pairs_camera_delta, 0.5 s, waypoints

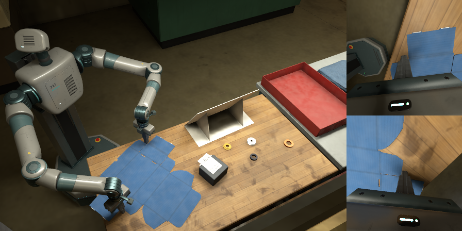R -261 488 1370, 3 67 74, -59 61 -53, 0. L -167 159 1665, 3 67 74, 81 42 -41, 0. Base. Camera 1348, -3 -67 -74

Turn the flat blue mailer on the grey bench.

R: position x=+8 y=+10 z=-13 rotation rx=-0.1 ry=-4.0 rz=-4.7 | L: position x=-7 y=-5 z=-10 rotation rx=+0.2 ry=+2.4 rz=+3.1 | base forward=+0 left=+0 turn_left=+0.0
